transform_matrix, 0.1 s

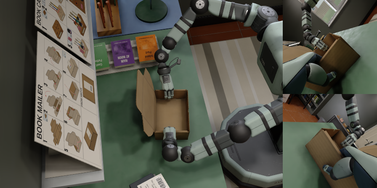R 542 -109 28, 1 17 -99, 4 98 17, 3, tips 15 35 102, 16 51 105, 4 49 104, -9 47 102. L 594 117 32, -4 -31 -95, 21 93 -31, 4, tips 12 -34 102, 16 -50 104, 3 -51 104, -11 -52 102. Base. Camera 802 930 1653, -6 -55 -83, -97 21 -7
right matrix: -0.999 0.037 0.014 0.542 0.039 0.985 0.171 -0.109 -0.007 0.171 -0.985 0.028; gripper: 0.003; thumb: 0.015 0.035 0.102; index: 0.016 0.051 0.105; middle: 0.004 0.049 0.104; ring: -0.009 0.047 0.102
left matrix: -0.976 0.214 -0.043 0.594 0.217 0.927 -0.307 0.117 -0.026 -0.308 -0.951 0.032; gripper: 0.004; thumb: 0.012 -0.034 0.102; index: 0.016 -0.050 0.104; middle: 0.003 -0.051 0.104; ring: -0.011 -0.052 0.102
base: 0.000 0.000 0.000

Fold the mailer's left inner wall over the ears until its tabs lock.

right matrix: -0.984 0.177 0.026 0.539 0.179 0.968 0.174 -0.108 0.006 0.176 -0.984 0.028; gripper: 0.000; thumb: 0.011 0.058 0.089; index: 0.017 0.029 0.094; middle: 0.004 0.045 0.102; ring: -0.010 0.047 0.101
left matrix: -0.977 0.209 -0.048 0.587 0.215 0.952 -0.219 0.112 0.000 -0.225 -0.974 0.031; gripper: 0.000; thumb: 0.017 -0.060 0.087; index: 0.017 -0.034 0.097; middle: 0.004 -0.045 0.101; ring: -0.010 -0.049 0.100
